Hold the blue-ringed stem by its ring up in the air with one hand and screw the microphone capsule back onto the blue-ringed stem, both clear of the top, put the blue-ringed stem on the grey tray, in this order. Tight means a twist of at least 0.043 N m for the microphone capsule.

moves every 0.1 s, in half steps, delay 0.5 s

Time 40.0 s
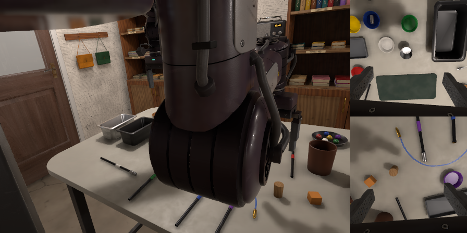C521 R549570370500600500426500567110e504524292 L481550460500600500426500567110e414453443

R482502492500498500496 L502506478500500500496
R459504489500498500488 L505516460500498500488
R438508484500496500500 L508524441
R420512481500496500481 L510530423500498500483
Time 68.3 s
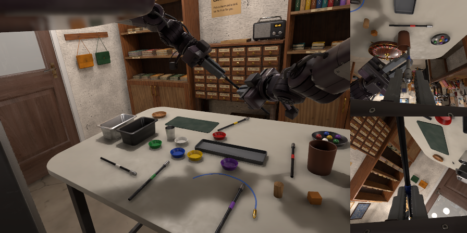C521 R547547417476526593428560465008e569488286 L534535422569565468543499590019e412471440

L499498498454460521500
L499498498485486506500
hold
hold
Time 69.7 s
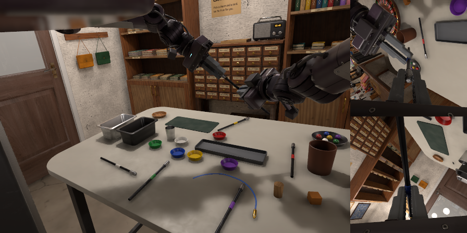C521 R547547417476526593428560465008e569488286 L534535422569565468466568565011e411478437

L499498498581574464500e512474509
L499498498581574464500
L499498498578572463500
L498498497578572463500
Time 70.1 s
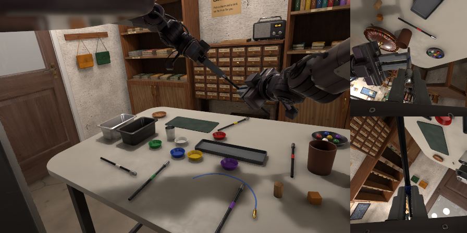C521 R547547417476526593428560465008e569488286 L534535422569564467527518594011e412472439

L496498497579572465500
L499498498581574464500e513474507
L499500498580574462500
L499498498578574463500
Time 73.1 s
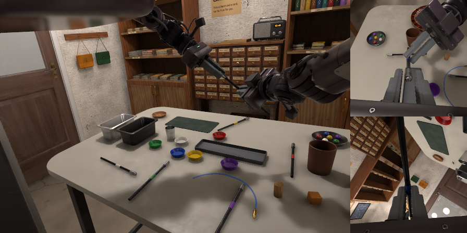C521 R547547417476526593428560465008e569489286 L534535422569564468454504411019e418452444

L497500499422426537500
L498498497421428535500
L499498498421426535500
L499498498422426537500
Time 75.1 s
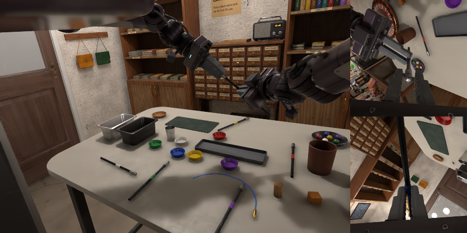C521 R547547417476526593428560465008e569488286 L534535422569565468462570560019e411478437

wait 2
L496498497535532485500
L496498497569564468500
L498498497579574465500e509474511
L499498498579574465500
L499498498578574463500
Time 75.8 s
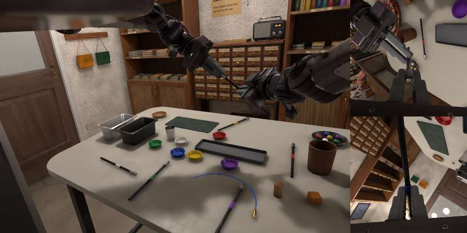C521 R547547417476526593428560465008e569488286 L534535422569565468456573552011e411478437

L497500499579572465500
L497498499579572465500
L497498499579574465500e509474508
L496498497581574464500
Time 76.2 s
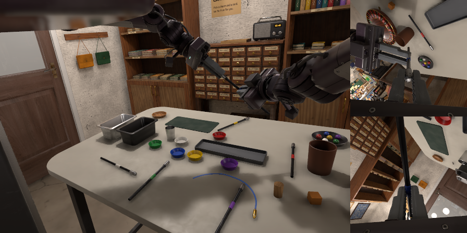C521 R547547417476526593428560465008e569488286 L534535422569565468496548588011e411475439

L499498498580574462500
L499498498578572463500
L499498498579572465500
L497498499579574465500e516474507
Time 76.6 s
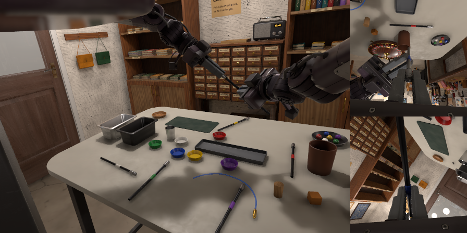C521 R547547417476526593428560465008e569488286 L534535422569565468553485584011e412470440

L499498498578574463500
L499498498580572462500
L496498497581572464500
L496498497579572465500e519472505
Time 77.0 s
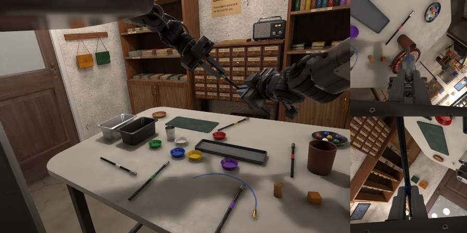C521 R547547417476526593428560465008e569488286 L534535422569564468571433519011e413465442

L499498498578574463500
L499498498578574463500
L499498498581574464500
L499498498581574464500
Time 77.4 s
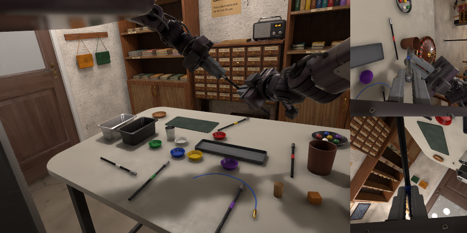C521 R547547417476526593428560465008e569488286 L534535422569564468538429440011e415460443

L499498498578572463500
L497498499578572463500
L497498499573568466508e525470500
L499498498546542479500
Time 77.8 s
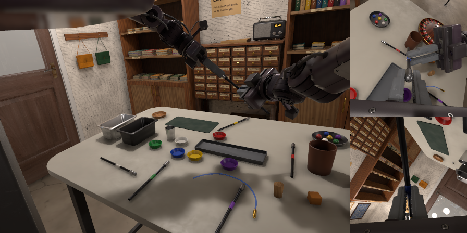C521 R547547417476526593428560465008e568488287 L534535422569564467477477405011e417454444

L499496498517514493500
hold
L496500497
hold
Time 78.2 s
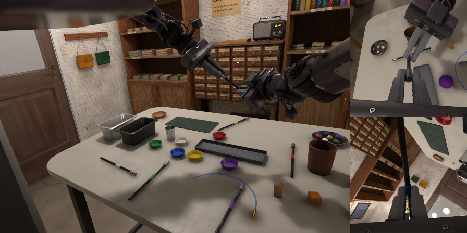C521 R547547417476526593428560465008e568488287 L534535422569564468433542439011e420449444

hold
hold
L498498497465468515500
L498498497431438532500
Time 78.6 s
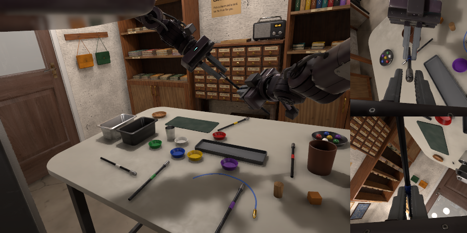C521 R547547417476526593428560465008e569488286 L534534422569564468428559463019e422446444

L497498499422428537500
L498498501422426537500
L497500499421426535500
L499500498421426535500
L499498498421426535500
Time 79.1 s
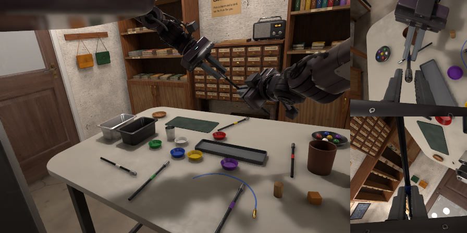C521 R547547417476526593428560465008e569488286 L534535422569564468432543441019e421447444

L499498498422428537500
L496498497422428537500e496518497
L497498499423426534500
L499498498421426535500
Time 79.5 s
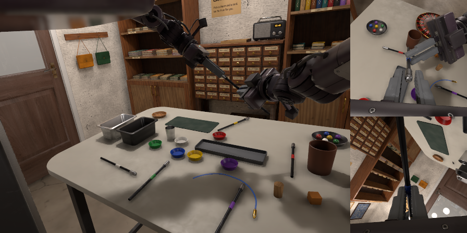C521 R547547417476526593428560465008e569488286 L534535422569565467475479405019e418454444

L498500497422428537500
L499498498422428537500
L499498498421426535500e500518496
L499498498421426535500
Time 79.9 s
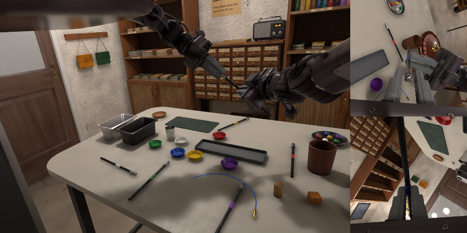C521 R547547417476526593428560465008e569488286 L534535422569565468536430438019e415459443

L498498497421426535500
L498500497422428537500
L499498498422428537500
L499498498421426535500
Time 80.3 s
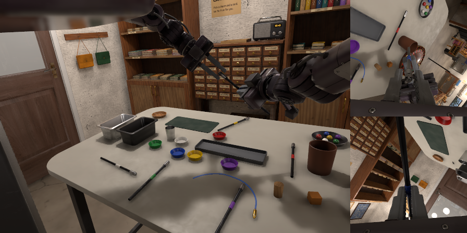C521 R547547417476526593428560465008e569488286 L534535422569565468571432516019e413465442

L498500497421426535500e502518495
L498498497421428535500
L499496498421428535500
L499500498421428535500
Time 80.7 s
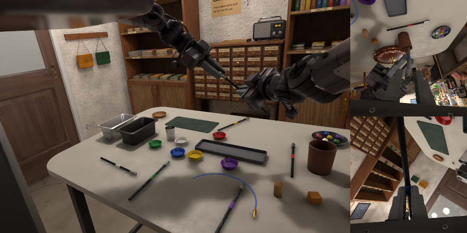C521 R547547417476526593428560465008e568488286 L534535422569565468555483582019e412469440

L499500498427432534490
L497498499454458521500
L499498498485486506500
L499498498
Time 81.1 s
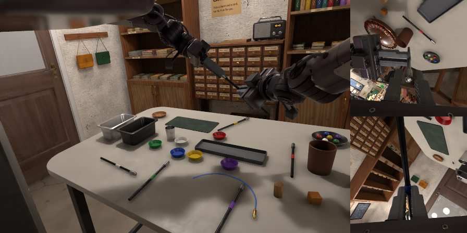C521 R547547417476526593428560465008e569488286 L534534422569564468498546589019e411474439

hold
hold
hold
hold
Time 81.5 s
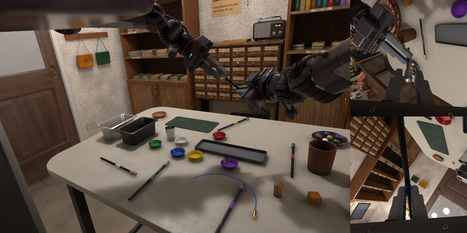C521 R547547417476526593428560465008e569488286 L534535422569564467457573553019e411479437

L499498498535532485500
L499498498567564469500e509476511
L499498498579572465500
L497498499579572465500
L496498497578574463500
L497498499578574463500
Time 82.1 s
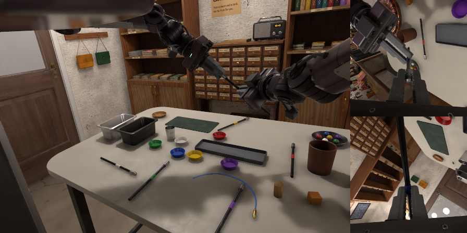C521 R547547417476526593428560465008e569488286 L534535422569564468457573553011e411479437

L499498498579572465500e510474510
L499498498581572464500
L499498498580574462500
L498498497579574465500
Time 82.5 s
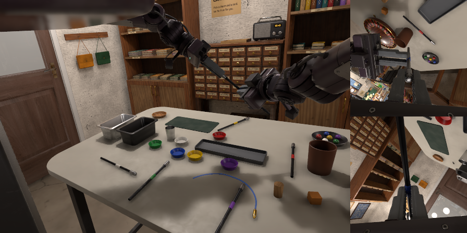C521 R547547417476526593428560465008e569488286 L534535422569565468512534593011e412474439

L498498497579572465500
L498498497578572463500
L497498499578574463500e513474507
L497498499581574464500
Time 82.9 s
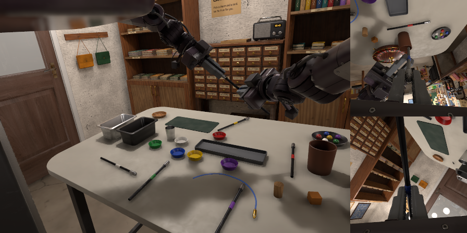C521 R547547417476526593428560465008e569488286 L534535422569565468562469572011e412468441

L499498498581572464500
L498498497579574465500
L499498498579574465500
L499498498578574463500e514474504
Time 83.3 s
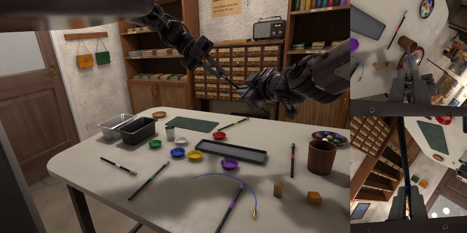C521 R547547417476526593428560465008e569488286 L534535422569564468568426498011e413464442

L497498499578574463500
L497498499578572463500
L499498498578572463500
L498498497581574464500e522472502
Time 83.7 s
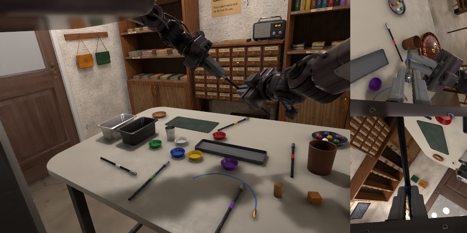C521 R547547417476526593428560465008e569488286 L534535422569565468524438426011e415459443

L496498497581574464500
L497498499573568466508
L497500499544542480500
L499498498515514494500
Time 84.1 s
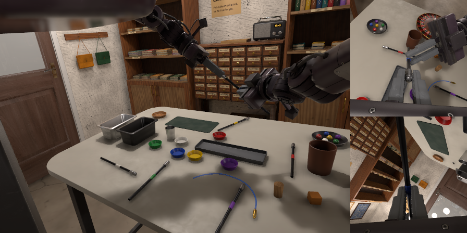C521 R547547417476526593428560465008e569489286 L534535422569564468463493407011e418453444

hold
hold
hold
hold
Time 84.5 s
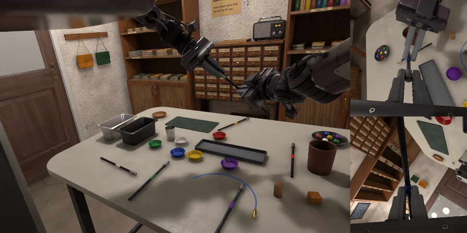C521 R547547417476526593428560465008e569488286 L534535422569564468429553454011e421447444

hold
L497498499467468514500
L497498499433436531500
L496500497422428537500e493524499
L497500499421428535500
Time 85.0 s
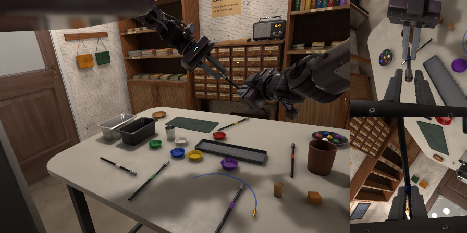C521 R547547417476526593428560465008e569488286 L534535422569565468428558462019e421447444

L499498498421426535500
L499498498422426537500
L499498498421426535500
L497500499421426535500e496522497
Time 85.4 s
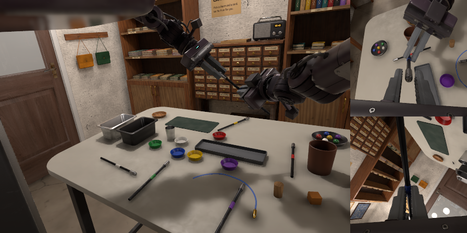C521 R547547417476526593428560465008e569488286 L534535422569565468439529426019e420450444

L496500497422428537500
L499498498421428535500
L499498498421426535500
L498498497422426537500
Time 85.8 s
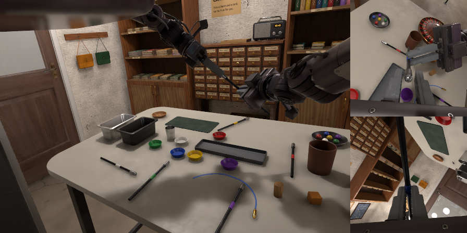C521 R547547417476526593428560465008e569488286 L534535422569565468490464407019e417455443

L498498497422428537500
L499498498421428535500e503520496
L499498498421426535500
L499498498422426537500
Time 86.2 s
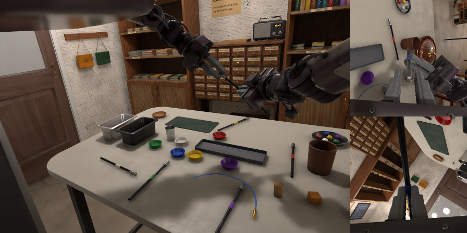C521 R547547417476526593428560465008e569488286 L534535422569564467549425456019e415461443

L498500497422428537500
L498498497421428535500
L499498498421426535500e502518495
L499498498421426535500
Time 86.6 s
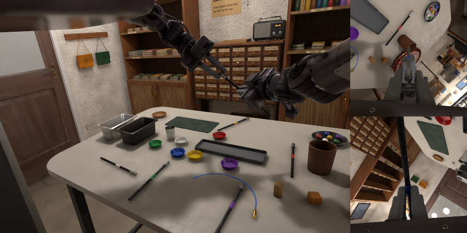C521 R547547417476526593428560465008e569488286 L534535422569564467572441536019e413466441

L499498498421426535500
L496500497422428537500
L499498498422428537500
L499498498426432532494e505518493
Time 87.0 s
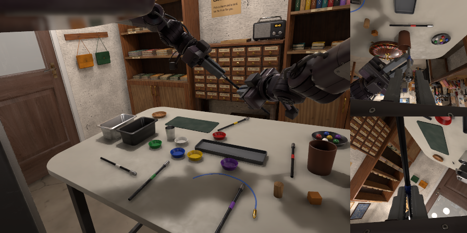C521 R547547417476526593428560465008e569488286 L534535422569564468543499590019e412471440

L499500498454458519500
L497500499485486506500
hold
L499498498500500500496
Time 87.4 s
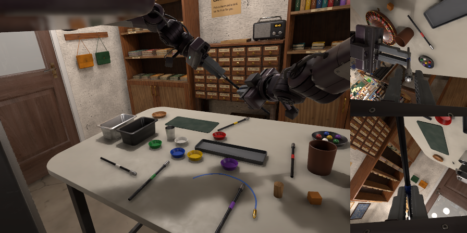C521 R547547417476526593428560465008e569488286 L534534422569565468482558579019e411476438

hold
L499498498502500499497
hold
L499498498500500500497
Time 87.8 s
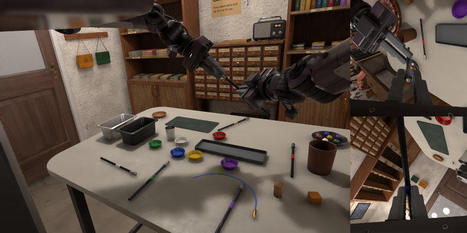C521 R547547417476526593428560465008e568488286 L534535422569564468457573552013e411478437

L499498498500500500497
L499498498500500500497
L499498498500500500497
L499498498500500500497
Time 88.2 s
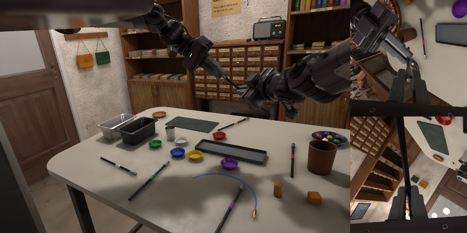C521 R547547417476526593428560465008e569488286 L534535422569564468457573553011e411478437

L498498497500500500497
L498498497500500500497
L498498497500500500497
L498498497500500500497
L498498497500500500497
L498498497500500500497
L499498498500500500497
L499498498500502500504
L499498498518518492500
L498498497551548476500
L498498497573568466500
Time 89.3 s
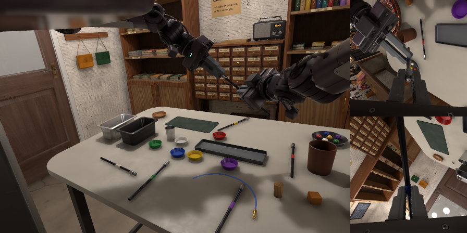C521 R547547417476526593428559465008e568488286 L534534422569565468456573552011e411478437

L498498497578572463500
L498498497578572463500e509474511
L499498498579574465500
L499498498579574465500
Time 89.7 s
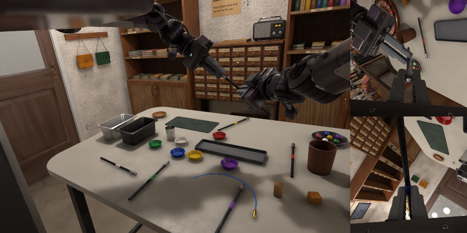C521 R547547417476526594428559465008e568488286 L534534422569565468466568565011e411478437

L498498497578574463500
L498498497578572463500
L498498497579572465500
L498498497581574464500
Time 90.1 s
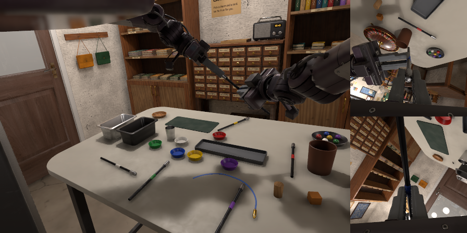C521 R547547416476526593428560465008e569488286 L534535422569564468527518595011e411473439

L499498498580574462500e511474508
L499498498578574463500
L499498498579574465500
L498498497579572465500
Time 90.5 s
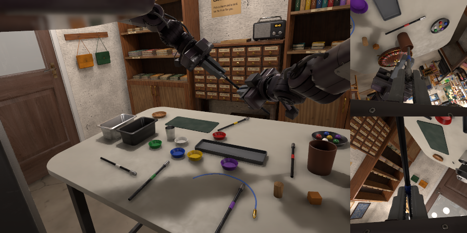C521 R547547417476526593428560465008e569488286 L534535422569565468569455557011e412468441

L498498497578572463500
L498498497578574463500
L499498498578574463500e516472505
L499498498578574463500
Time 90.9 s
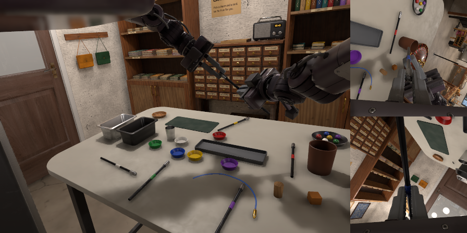C521 R547547417476526593428560465008e569488286 L534535422569565467561424477011e414463442

L499498498581574464500
L498498497581574464500
L498498497578574463500
L498498497578574463500
